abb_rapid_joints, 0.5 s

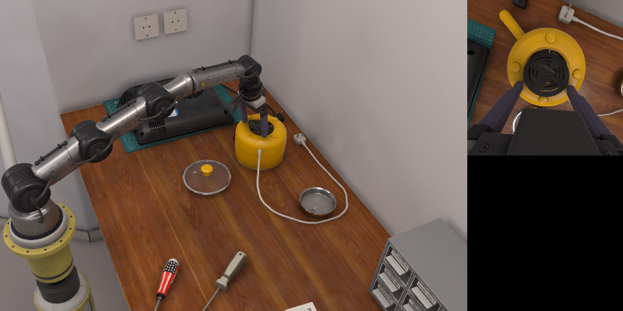R joints -10 71 -4 30 1 73 -6, 678 130 887, 17 5 -98, 28 -96 0, 80. Camera 56 -957 1934, 33 65 -69, 90 -42 3
MoveAbsJ [-10.4,70.8,-4.0,29.8,1.3,73.0,-6.2], vmax, fine, tool0;
g_MoveTo 80.0;

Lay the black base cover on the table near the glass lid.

MoveAbsJ [-10.5,70.7,-3.7,30.1,1.3,72.5,-6.2], vmax, fine, tool0;
